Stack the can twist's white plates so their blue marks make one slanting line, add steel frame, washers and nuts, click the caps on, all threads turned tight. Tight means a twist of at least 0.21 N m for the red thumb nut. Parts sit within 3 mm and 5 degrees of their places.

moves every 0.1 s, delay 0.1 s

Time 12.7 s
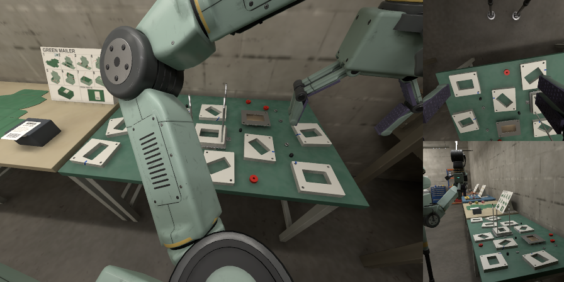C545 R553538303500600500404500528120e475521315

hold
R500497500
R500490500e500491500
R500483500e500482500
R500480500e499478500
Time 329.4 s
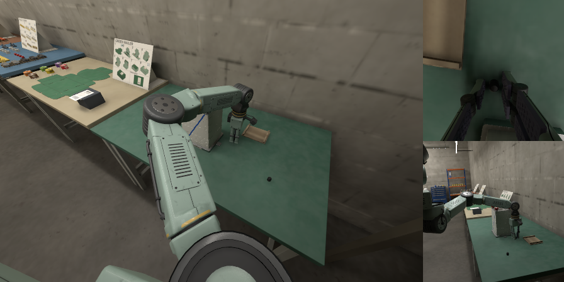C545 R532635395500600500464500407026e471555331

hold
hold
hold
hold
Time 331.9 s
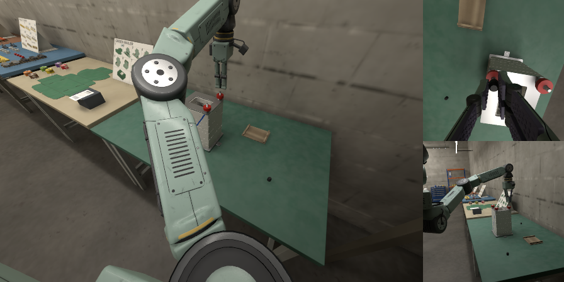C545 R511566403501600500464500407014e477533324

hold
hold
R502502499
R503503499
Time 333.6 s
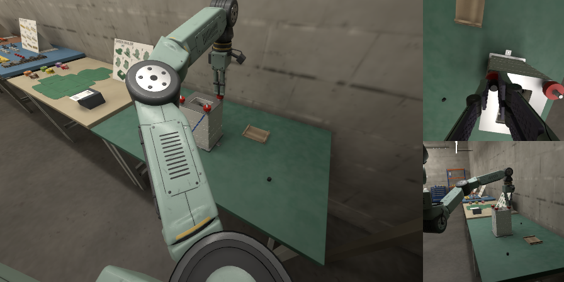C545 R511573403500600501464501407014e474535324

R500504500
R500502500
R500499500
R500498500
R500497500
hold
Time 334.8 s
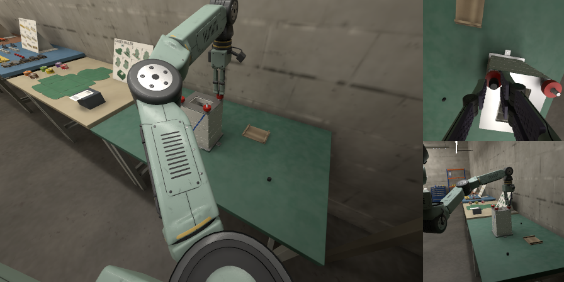C545 R511571403500600500464500407025e474535324

hold
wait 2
R500496500
R501491499
R505485494
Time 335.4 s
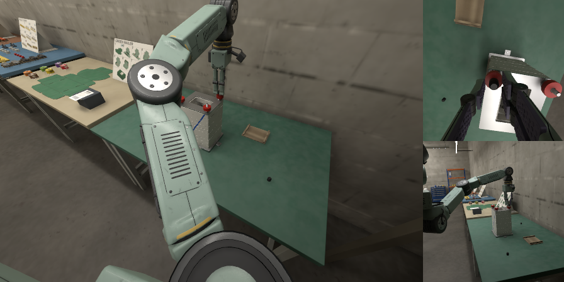C545 R511571403500600500464500407026e475535324

R510483487
R519491475
R528503464e481497489
R532516458e477503490
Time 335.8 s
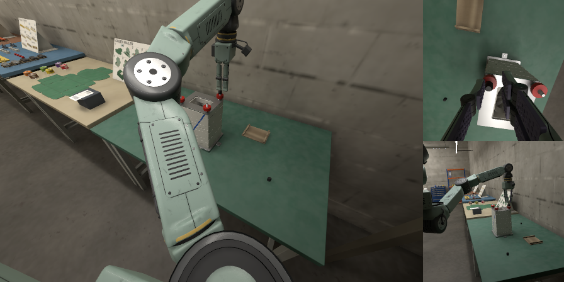C545 R515566398500600500464500407026e474531322

R531525458500499500500e478512495
R531534459e480519500
R529538462e485518502
R530541461
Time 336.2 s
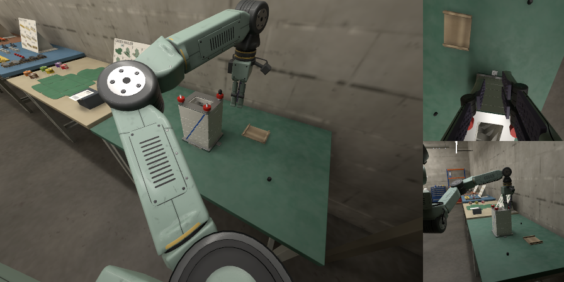C545 R528575380499600501465501407026e465535319

R528541462
R530543461
R530543462e500526512
R529542462499499499500e503529514
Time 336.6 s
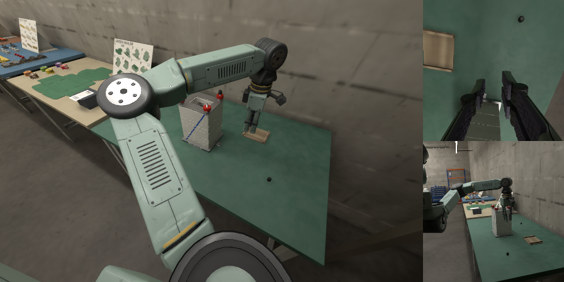C545 R541593364499600501465501406026e462540320

R529542462e507522513
R529541462
R529541463
R525540468
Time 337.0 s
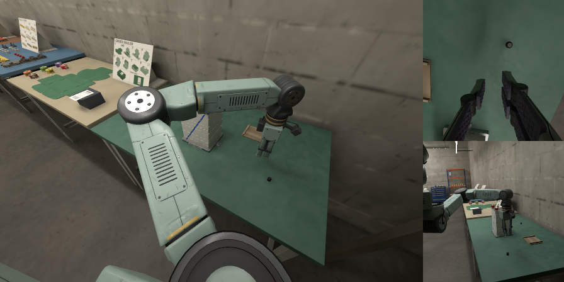C545 R553611348499600501466500406026e465549326

R521537472
R512528483
R505517493
R501508499
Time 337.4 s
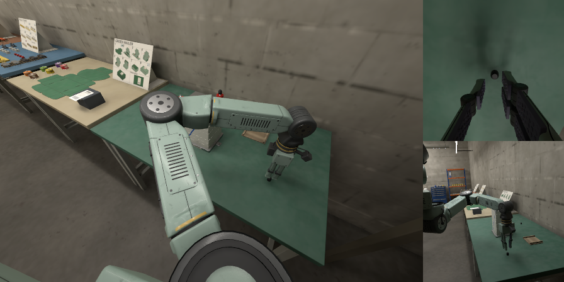C545 R561626336499600500465500406026e472554331

hold
hold
hold
R500503500
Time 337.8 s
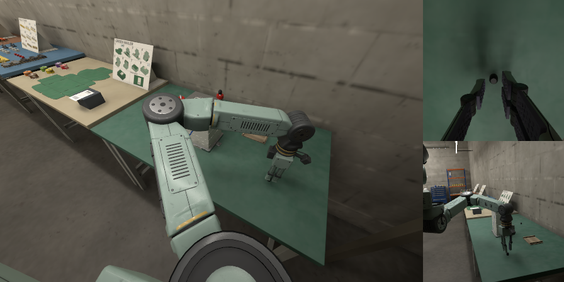C545 R562628336500600500465500406026e472555331

R500507500
R500512500
R499515501
R499514501
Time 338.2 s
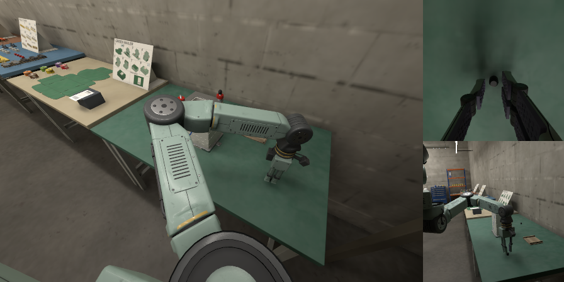C545 R562631336500600500465500406026e472557332

R499509500
R500504500
hold
R500500500
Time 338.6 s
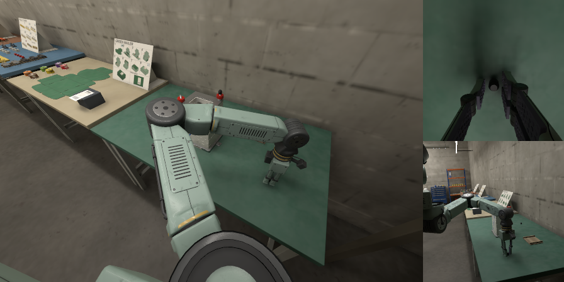C545 R562635336500600500465500406026e472559332

R500500500500500499474
hold
R500500500500500500500
hold
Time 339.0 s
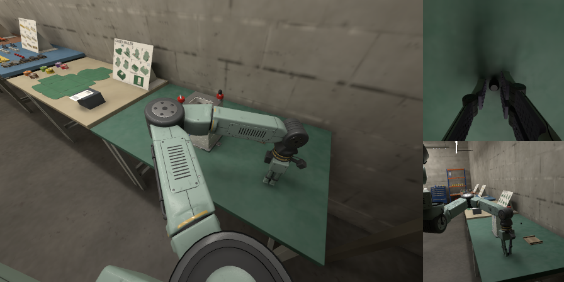C545 R562635336501600500465500406019e472559332

hold
hold
hold
hold
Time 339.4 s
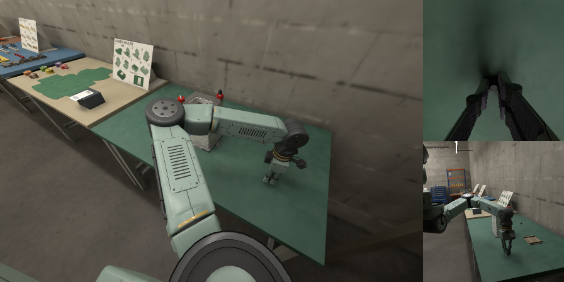C545 R562635336500600500465500406014e472559332

hold
hold
R500496500
R499491500
R496482502
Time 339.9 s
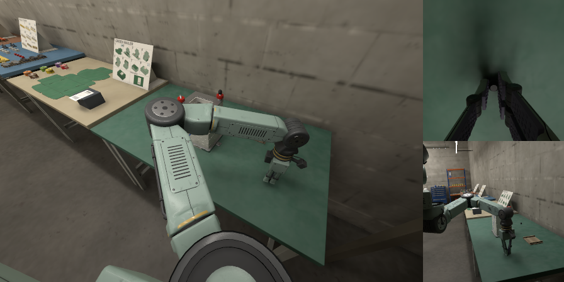C545 R562634336500600500465500406014e472558332

R492473506
R482465513
R473462518
R467458522
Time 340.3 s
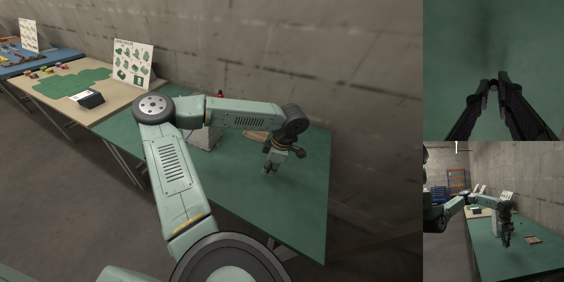C545 R556622340501600500465501406014e468553329

R466458523
R465459524
R465459524
R464458524
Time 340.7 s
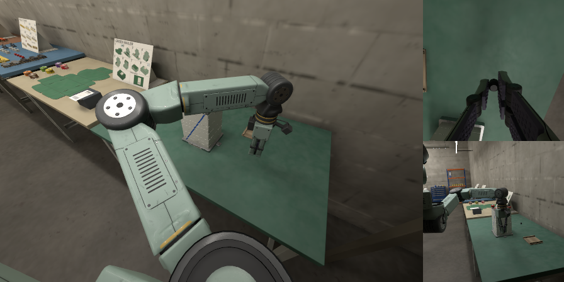C545 R541604350501600500465500406014e457547320

R465458524
R464458525
R464458524
R465459524
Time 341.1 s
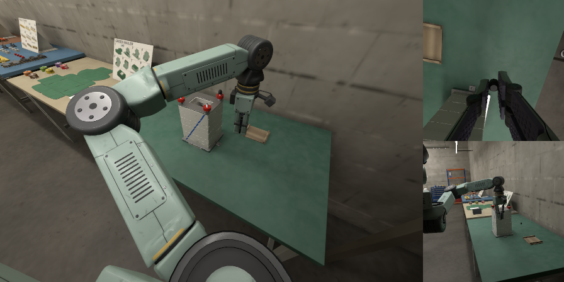C545 R526586360501600500465500406014e451543314

R464460525
R462466526
R461472527
R461481527
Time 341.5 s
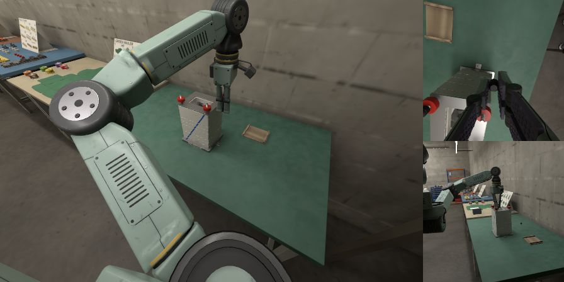C545 R511570371501600500465500406014e450538310

R463490526
R470497521
R481501514
R491502507
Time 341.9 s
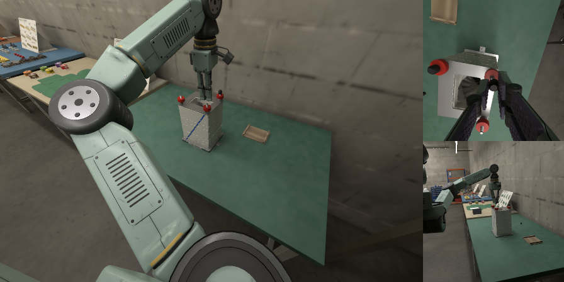C545 R497565380501600500465500406014e450538310

R497501502
hold
hold
R502502500
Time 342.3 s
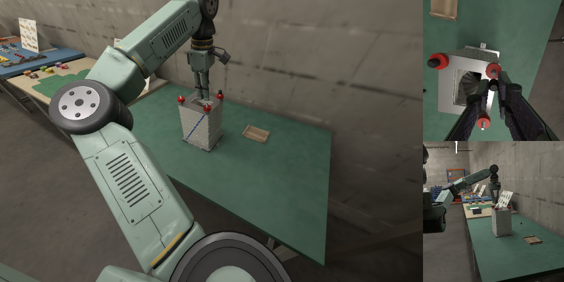C545 R495566381500600500465500406014e450538310

R504503499
R505506499
R505509498
R504510499
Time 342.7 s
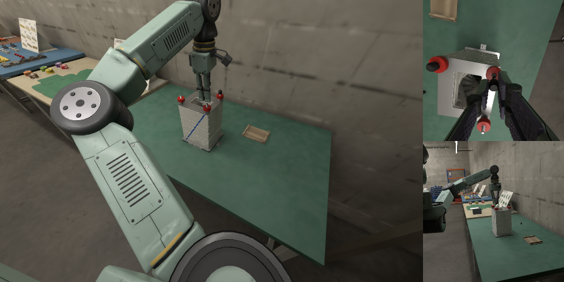C545 R497568381500600500465500406014e450539310

R502510500
R500510500
R500509500
R500507500
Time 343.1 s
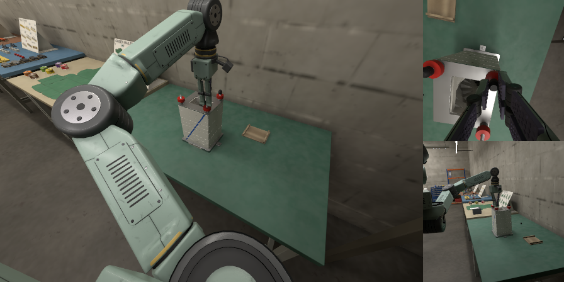C545 R497572380500600500466500406014e449540310

R500506500
R500506500
R500507500
hold
hold
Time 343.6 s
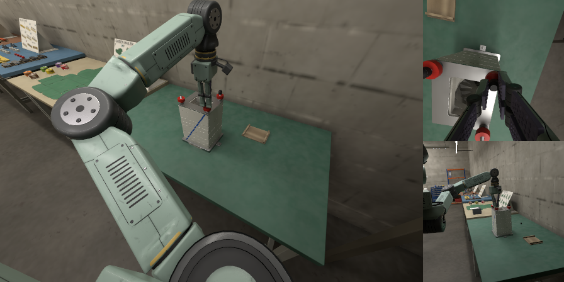C545 R497573381500600501466501406014e448541310

R501505500
R501504500
R501502500
R501499500
R501498500
R501497500
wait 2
R501497500500500500512
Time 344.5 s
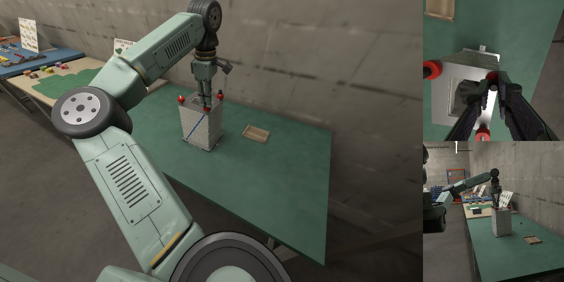C545 R497573380500600500466500406014e448541310

hold
hold
hold
hold
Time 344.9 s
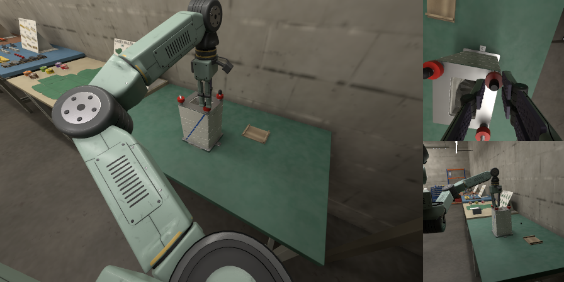C545 R498572380500600500466500406026e449541310

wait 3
R500494500
R500488500
R500485500
R500487500
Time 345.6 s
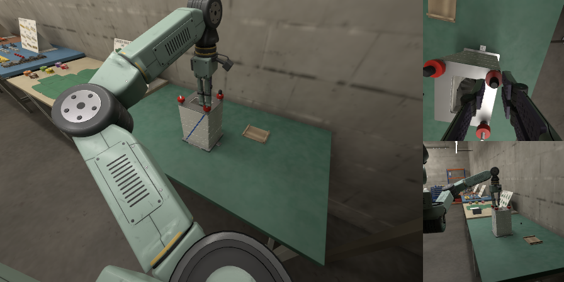C545 R497569380500600500466500406026e449540310

R500492500
hold
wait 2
B501501500
B503505500
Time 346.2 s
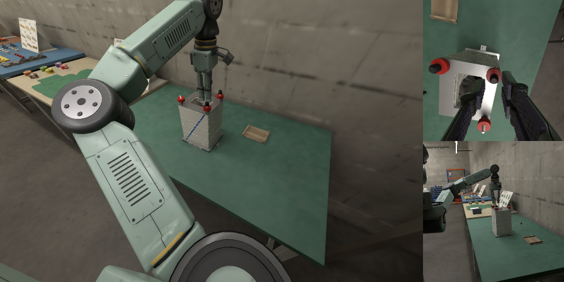C545 R497566380500600500465500406026e451538311

B507511500
B510516500
B513521501
B515526501
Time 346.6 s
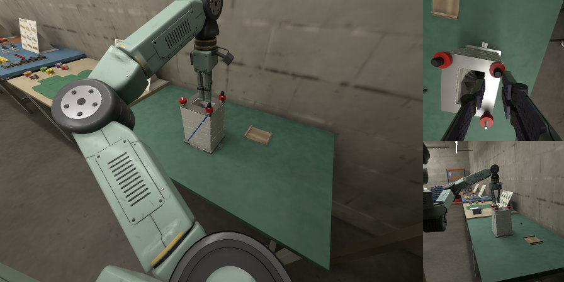C545 R497566380500600500466500406026e451538311

B518531501
B520535501
B523537501
B525541500
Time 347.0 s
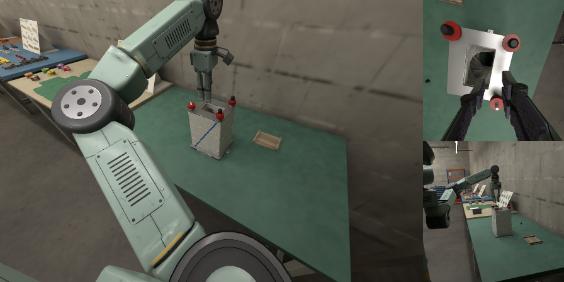C545 R497566380500600500466500406026e451538311

B525542501
B525544501
B525543501
B526543501
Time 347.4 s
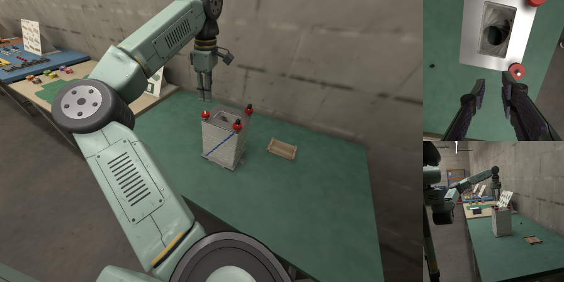C545 R497566380500600500466500406026e451538310

B525542501
B523539501
B523538501
B521535501
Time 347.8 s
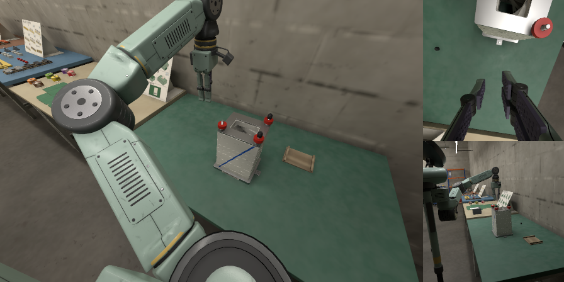C545 R497566380500600500466500406026e451538311

B519531501
B515526500
B512521500
B509516500
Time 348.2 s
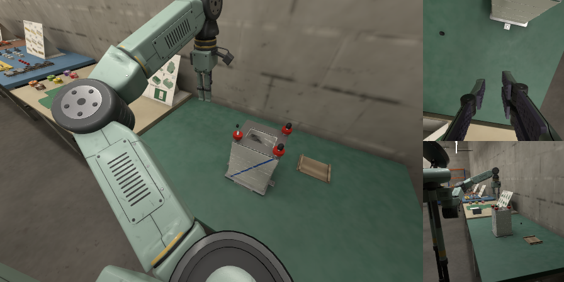C545 R497566380500600500466500406026e451538311

B507511501
hold
hold
hold
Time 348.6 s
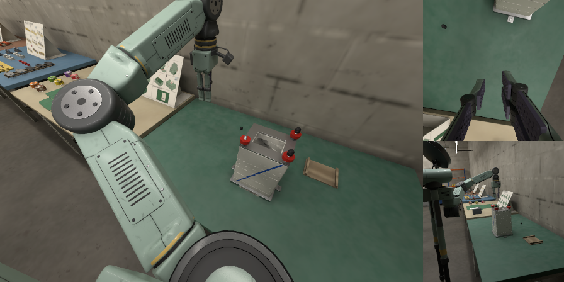C545 R497566380500600500466500406026e451538310

hold
hold
R505506504
R511514509
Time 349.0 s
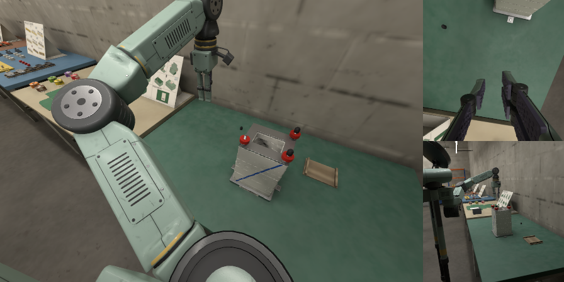C545 R497566380500600500466500406026e451538311

R521526517500499500500
R529535523
R534542526500499500500
R536544528500498500500
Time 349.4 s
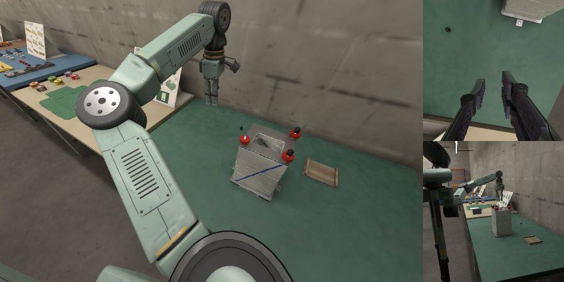C545 R505576387500600500466500406026e455542317

R536545529
R536545530501499500500
R536545530501498500500
R537546530
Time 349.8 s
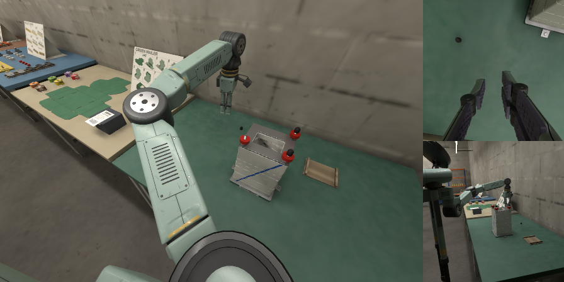C545 R520595399500600499468499405026e468551328

R537545529501499500500
R536544528502499500500
R533544526502498500500
R526540522
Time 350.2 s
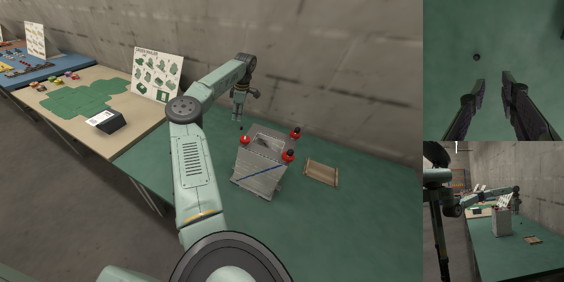C545 R536614411500600499470499404026e486561337

R516531514
R508520506
R501509502
hold
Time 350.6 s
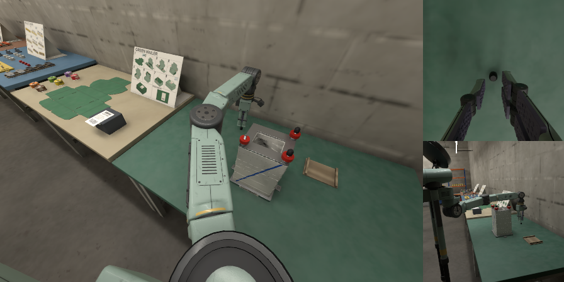C545 R544627417500600499472499404026e497568340

hold
hold
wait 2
R500499500
R501499499
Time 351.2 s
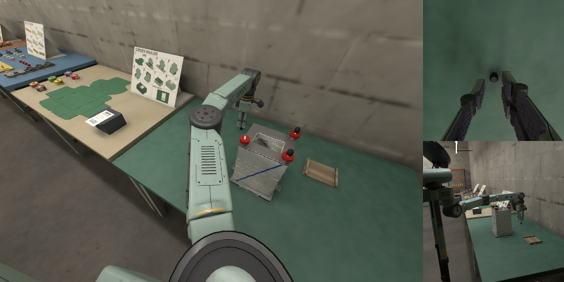C545 R544628417500600500472500404026e497569340

hold
R500500500
hold
R500501500
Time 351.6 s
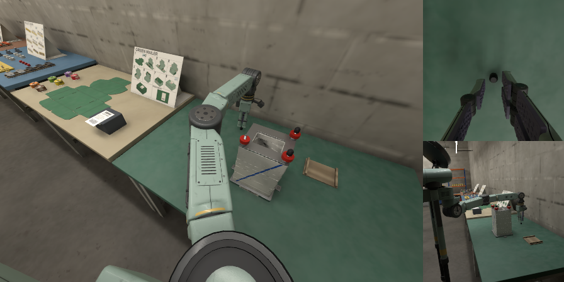C545 R544628417500600500472500404026e497568340

R500504500
R500507500
R500512500
R500516500
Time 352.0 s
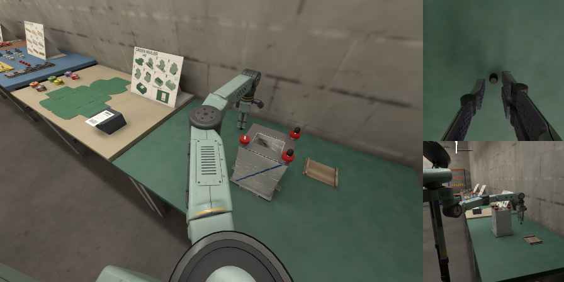C545 R544629417500600500472500404026e497569340

R500515500
R500511500
hold
hold
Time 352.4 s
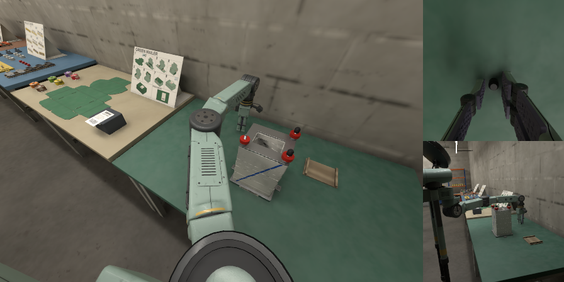C545 R544635417500600500472500404026e497572340

R500500500500500500474
hold
hold
hold
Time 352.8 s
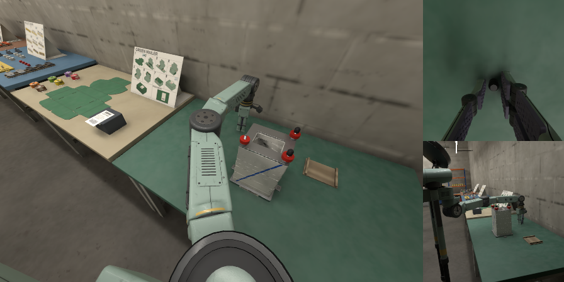C545 R544635417500600500472500404021e497572340

hold
hold
hold
hold
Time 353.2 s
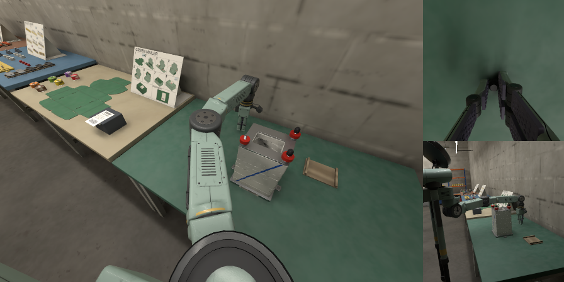C545 R544635417500600500472500404014e497572340

hold
hold
R500496500
R500490499
R499479496
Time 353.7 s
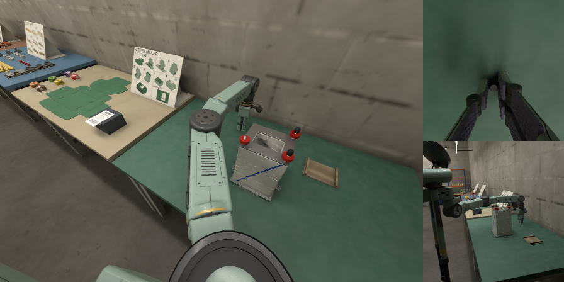C545 R544635417500600500472500404014e497572340

R498469490
R495459479
R493453470
R491450464
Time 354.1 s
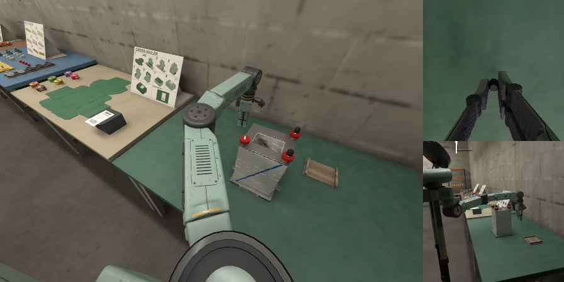C545 R543623412500600501472501404014e491565338

R491450462
R491450461
R491450461
R491451462498500500500
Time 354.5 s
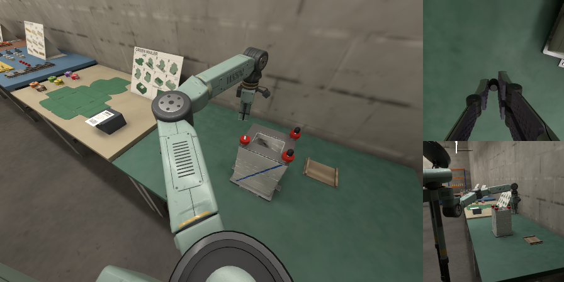C545 R539601397500600501472501404014e476553332

R491450462
R491453460
R490457458
R489464456
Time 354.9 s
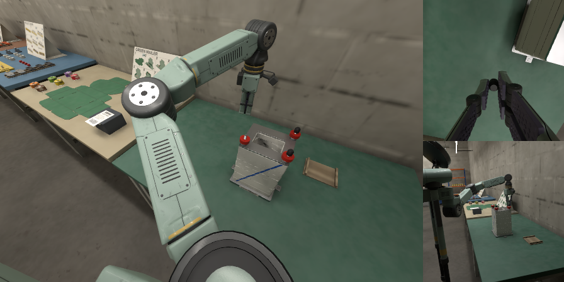C545 R535581381500600501472501404014e468543325

R489471453
R489479450
R488485447
R487492445
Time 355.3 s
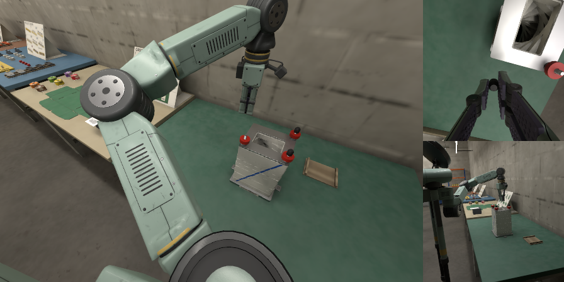C545 R531568361500600501472501404014e458536315

R488497447
R491500460
R494501475
R497501488
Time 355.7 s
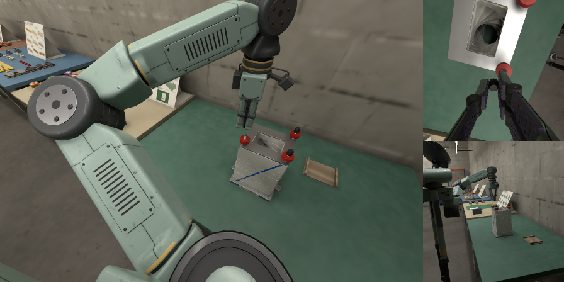C545 R526566340500600501472501404014e448535305

hold
hold
hold
R501501500
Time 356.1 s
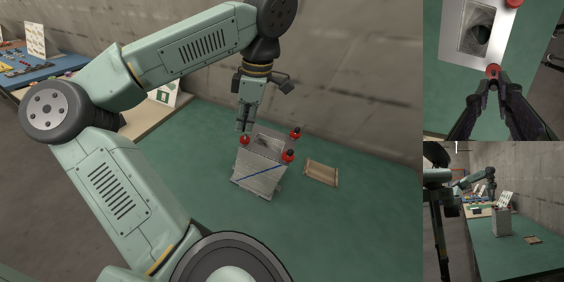C545 R525566337500600500472500404014e446535304

R503503499
R504506499
R505509499
R504510499
